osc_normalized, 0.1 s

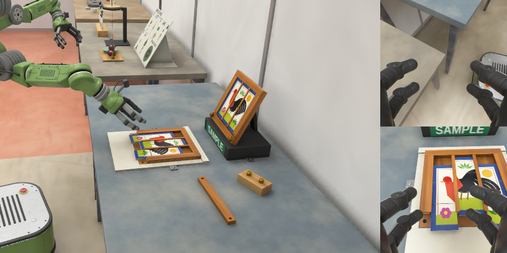R 483 -537 893, 73 -20 -66, -26 -97 0, 70, tips 18 -43 145, 18 43 145, -18 39 146, -18 -39 146. L 494 336 945, 18 -68 -71, -97 -26 0, 70, tips 18 43 145, 18 -43 145, -18 -43 145, -18 42 146. Base. Camera -51 -1725 1510, 48 76 -44, 86 -51 7

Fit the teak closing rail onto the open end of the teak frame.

[0.001, -0.001, 0.031, 0.000, 0.000, 0.000, -0.10, 0.000, 0.000, 0.000, 0.000, 0.000, 0.000, 0.000, 0.000, 0.000, 0.000, 0.000, 0.000, 0.000, 0.000, 0.000, 0.000, 0.000, 0.000, -0.10, 0.000, 0.000, 0.000, 0.000, 0.000, 0.000, 0.000, 0.000, 0.000, 0.000, 0.000, 0.000, 0.000, 0.000, 0.000]
